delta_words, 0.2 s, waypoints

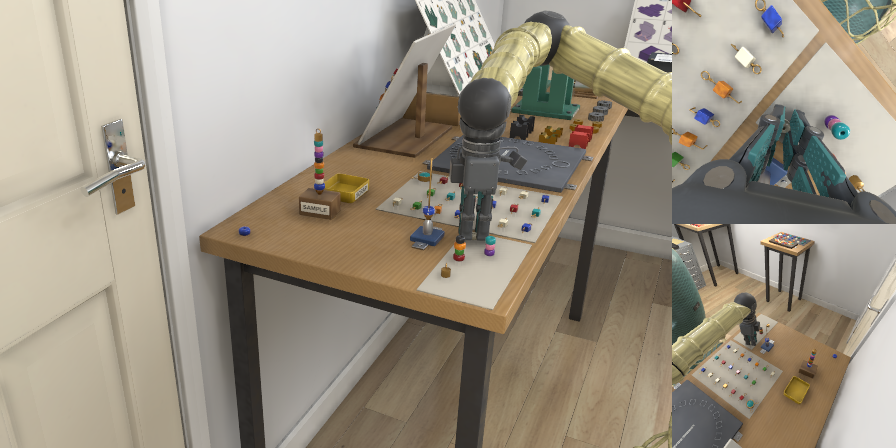R 246 543 1110, 0 100 0, -7 0 -100, 10. Base. Camera 569, 0 43 90, 100 1 0

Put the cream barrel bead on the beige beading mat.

R right 1 down 2 open 22 B500500500
